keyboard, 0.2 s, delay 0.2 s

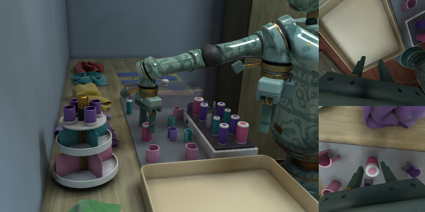R -26 486 1050, 0 100 0, -51 0 86, 50. L 267 310 703, -1 100 0, 50 0 87, 37. Base. Camera 1331, 1 36 93, 100 -4 0

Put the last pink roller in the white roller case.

R> d1 f1 x20
